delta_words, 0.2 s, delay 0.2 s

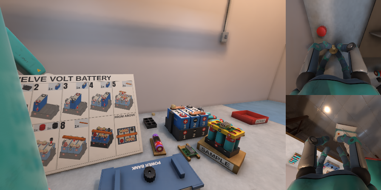R 457 -4 -172, 0 100 0, -99 0 -16, 31, tips 0 -23 124, 22 0 123, 0 22 123, -22 0 123. L -433 258 425, 0 100 0, 87 0 -50, 17, tips 0 15 122, 15 0 122, 0 -15 122, -15 0 123. Base. Head 46 14. Camera 279, 0 25 97, 100 0 0

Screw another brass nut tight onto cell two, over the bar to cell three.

R right 0t500500500i500500500m500500500r500500500 L right 59 up 65 near 5 ccw 1 close 15t500489494i484500491m500516491r517500491 B500500500
